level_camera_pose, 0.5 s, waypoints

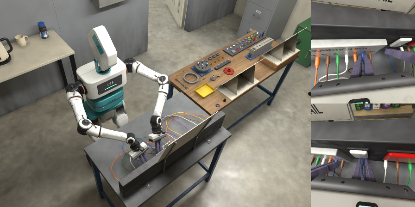R 20 1660 935, 46 85 -27, -76 22 -62, 11. L 100 1661 1028, 14 83 -53, -74 -27 -61, 10. Base. Camera 1716, 3 74 68, 100 -4 0
R505915484546585473424522438011 L525915507514583447426473439010 B500500500

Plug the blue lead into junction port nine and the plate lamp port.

R505915483546585473424522439026 L525915507515583447426474439025 B499500500
